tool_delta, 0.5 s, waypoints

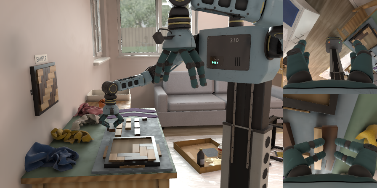R -170 434 1247, 0 100 1, -98 0 -20, 20, tips 19 -18 108, 19 18 109, -19 18 108, -19 -18 109. L 100 95 661, 0 100 0, -66 0 75, 112, tips 19 66 131, 19 -66 131, -19 -66 131, -19 66 131. Camera 491, 0 20 98, 100 2 0

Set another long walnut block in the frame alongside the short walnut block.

R586440496500501425485t500507495i500489493m500489493r500510493 L500500500500500500500
